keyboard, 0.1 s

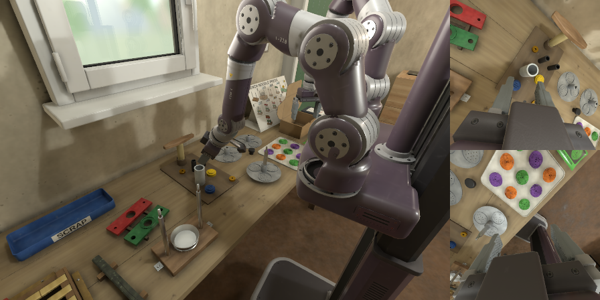R 361 397 922, 0 100 -1, 99 0 16, 94. L -70 460 684, -41 82 41, 34 -27 90, 43. Base. Camera 666, 1 53 85, 100 -1 0

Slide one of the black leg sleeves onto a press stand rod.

L> a1 f10 w22 k1 e4 j2
